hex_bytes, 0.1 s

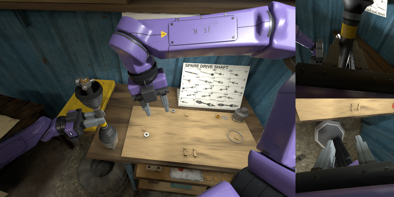R 28 308 264, 28 96 0, 96 -28 5, 46. L -184 425 319, 97 -1 25, -25 -1 97, 25. Base. Head -23 45. Camera 714, 0 71 71, 100 0 0

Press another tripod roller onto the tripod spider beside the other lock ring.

89C84293478E836886828800800800800800800D86800800800800800
